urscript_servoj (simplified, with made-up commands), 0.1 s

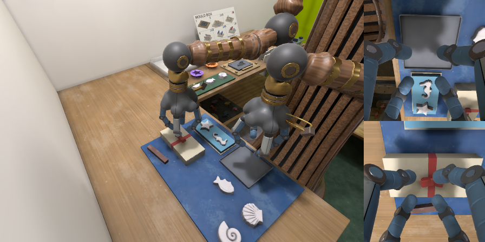R joints -39 19 48 83 -14 -95 -54, 656 -215 920, -1 -1 -100, 71 71 -1, 43, tips 0 -31 179, 31 0 179, 0 31 179, -31 0 178. L joints 45 18 -88 101 18 -100 -88, 520 24 947, 0 0 -100, 69 73 0, 59, tips 0 39 178, 39 0 179, 0 -40 178, -40 0 178. Torso joints 644. Base. Camera 934 209 1418, -41 -61 -68, -81 58 -3
right: servoj([-0.6831, 0.3268, 0.8428, 1.4537, -0.2498, -1.6666, -0.9413])
right: rq_move(199)
right: set_thumb([0.000, -0.031, 0.179])
right: set_index([0.031, 0.000, 0.179])
right: set_middle([0.000, 0.031, 0.179])
right: set_ring([-0.031, 0.000, 0.178])
left: servoj([0.7938, 0.3149, -1.5359, 1.7551, 0.3114, -1.7476, -1.5293])
left: rq_move(177)
left: set_thumb([0.000, 0.039, 0.178])
left: set_index([0.039, 0.000, 0.179])
left: set_middle([0.000, -0.040, 0.178])
left: set_ring([-0.040, 0.000, 0.178])
set_torso([0.644])
set_base([0.000, 0.000, 0.0000])

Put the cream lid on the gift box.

right: servoj([-0.6824, 0.3417, 0.8324, 1.4007, -0.2539, -1.6218, -0.9205])
right: set_index([0.032, 0.000, 0.179])
left: servoj([0.8118, 0.3140, -1.5476, 1.7595, 0.3068, -1.7576, -1.5368])
set_base([0.000, 0.000, -0.0001])
